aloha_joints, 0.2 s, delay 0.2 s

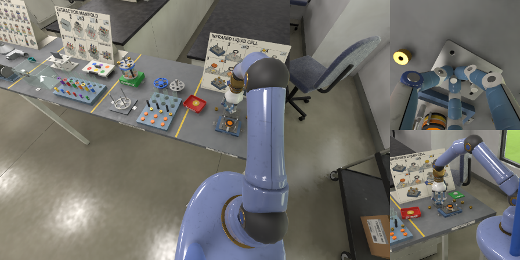R joints -13 47 -7 83 7 50 101, 593 73 20, -1 0 -100, -15 -99 0, 2, tips 0 -11 146, 7 4 146, -7 4 146. Torso joints 528. Base. Camera 7 164 701, 52 10 -85, 18 -98 0
[-0.219, 0.826, -0.129, 1.457, 0.127, 0.876, 1.766, 0.02, 0.000, -0.011, 0.146, 0.007, 0.004, 0.146, -0.007, 0.004, 0.146, 0.528, 0.000, 0.000, 0.000]

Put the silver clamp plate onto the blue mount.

[-0.284, 0.829, -0.180, 1.432, 0.076, 0.920, 1.831, 0.00, 0.000, 0.001, 0.140, -0.007, -0.005, 0.136, 0.007, -0.005, 0.136, 0.528, 0.000, 0.000, 0.000]
